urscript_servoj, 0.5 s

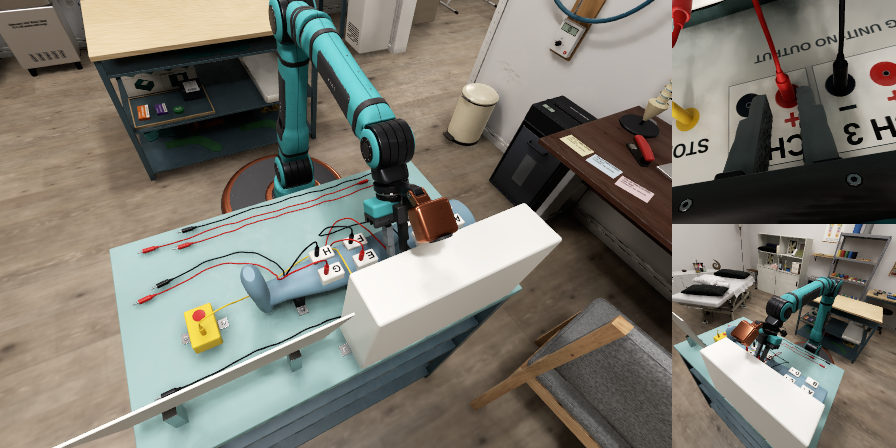R joints 21 -1 96 1 54 -2, 718 -252 1036, 48 -17 -86, 34 94 1, 21. Base. Camera 900 -668 1651, -40 47 -79, 69 72 7
servoj([0.3723, -0.0134, 1.6732, 0.0236, 0.9486, -0.0358])
rq_move(207)
set_base([0.000, 0.000, 0.0000])

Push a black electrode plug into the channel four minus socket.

servoj([0.4302, -0.1138, 1.7053, -0.0455, 1.0827, 0.2024])
